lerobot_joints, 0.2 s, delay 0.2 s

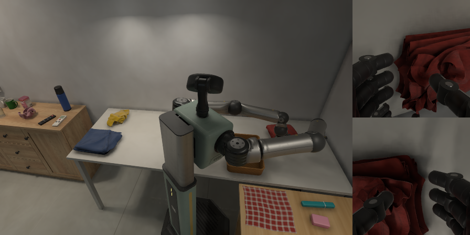R joints 97 34 -117 63 -43 18 -105, 760 -243 77, 35 30 -89, -51 -74 -45, 43, tips 0 -31 145, 23 29 147, 0 29 147, -23 34 147. L joints 82 -21 -85 44 -80 -42 23, 644 -156 83, 52 11 -85, 50 77 40, 42, tips 0 31 145, 23 -30 147, 0 -29 147, -23 -29 146. Torso joints 674. Base. Camera -490 -683 1108, 40 71 -58, 84 -54 -7
{"right_j1.pos": 96.7, "right_j2.pos": 33.6, "right_j3.pos": -116.7, "right_j4.pos": 63.1, "right_j5.pos": -42.9, "right_j6.pos": 17.6, "right_j7.pos": -105.0, "right_grip.pos": 34, "right_thumb_x.pos": 0.0, "right_thumb_y.pos": -31.0, "right_thumb_z.pos": 144.9, "right_index_x.pos": 23.0, "right_index_y.pos": 29.0, "right_index_z.pos": 146.5, "right_middle_x.pos": 0.0, "right_middle_y.pos": 29.4, "right_middle_z.pos": 146.5, "right_ring_x.pos": -23.0, "right_ring_y.pos": 33.9, "right_ring_z.pos": 147.5, "left_j1.pos": 81.7, "left_j2.pos": -21.4, "left_j3.pos": -85.5, "left_j4.pos": 44.0, "left_j5.pos": -80.0, "left_j6.pos": -41.8, "left_j7.pos": 23.0, "left_grip.pos": 34, "left_thumb_x.pos": 0.0, "left_thumb_y.pos": 31.0, "left_thumb_z.pos": 145.0, "left_index_x.pos": 23.0, "left_index_y.pos": -29.7, "left_index_z.pos": 146.7, "left_middle_x.pos": 0.0, "left_middle_y.pos": -29.2, "left_middle_z.pos": 146.6, "left_ring_x.pos": -23.0, "left_ring_y.pos": -29.0, "left_ring_z.pos": 146.3, "t1.pos": 674.0, "forward.pos": 0.0, "left.pos": 0.0, "turn_left.pos": 0.0}

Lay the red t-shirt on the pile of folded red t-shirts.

{"right_j1.pos": 100.8, "right_j2.pos": 33.4, "right_j3.pos": -117.5, "right_j4.pos": 65.3, "right_j5.pos": -48.6, "right_j6.pos": 17.9, "right_j7.pos": -104.1, "right_grip.pos": 34, "right_thumb_x.pos": 0.0, "right_thumb_y.pos": -31.5, "right_thumb_z.pos": 145.3, "right_index_x.pos": 23.0, "right_index_y.pos": 28.6, "right_index_z.pos": 146.4, "right_middle_x.pos": 0.0, "right_middle_y.pos": 29.3, "right_middle_z.pos": 146.4, "right_ring_x.pos": -23.0, "right_ring_y.pos": 29.7, "right_ring_z.pos": 146.8, "left_j1.pos": 84.2, "left_j2.pos": -19.6, "left_j3.pos": -83.8, "left_j4.pos": 49.2, "left_j5.pos": -83.9, "left_j6.pos": -39.1, "left_j7.pos": 27.5, "left_grip.pos": 34, "left_thumb_x.pos": 0.0, "left_thumb_y.pos": 32.0, "left_thumb_z.pos": 145.5, "left_index_x.pos": 23.0, "left_index_y.pos": -29.7, "left_index_z.pos": 146.9, "left_middle_x.pos": 0.0, "left_middle_y.pos": -29.3, "left_middle_z.pos": 146.6, "left_ring_x.pos": -23.0, "left_ring_y.pos": -29.7, "left_ring_z.pos": 146.7, "t1.pos": 676.3, "forward.pos": -0.1, "left.pos": 0.2, "turn_left.pos": 0.0}
